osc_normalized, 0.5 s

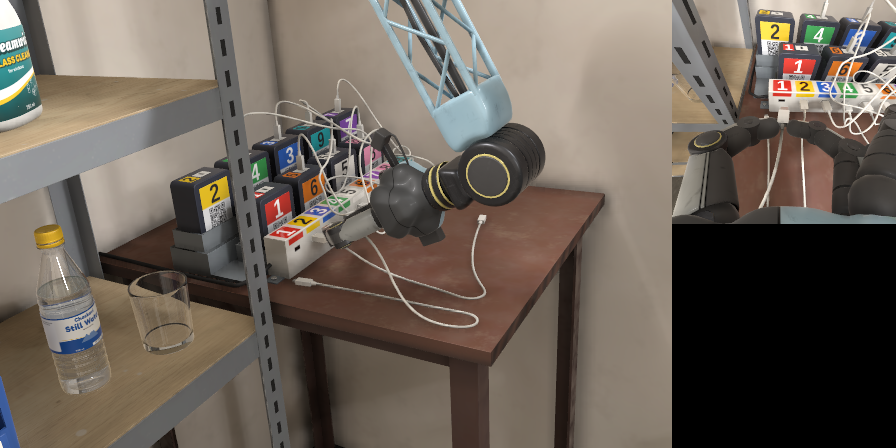R 625 -32 93, 88 -18 -45, -18 -98 3, 8, tips 0 -18 159, 30 126 156, 0 13 161, -30 124 157. Base. Camera 191 822 484, 43 -82 -37, -90 -43 -9

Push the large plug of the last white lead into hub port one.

[0.016, 0.011, -0.194, -0.037, -0.110, 0.017, 1.00, 0.000, 0.000, 0.000, 0.000, 0.000, 0.000, 0.000, 0.000, 0.000, 0.000, 0.000, 0.000, 0.000, 0.000, 0.000]
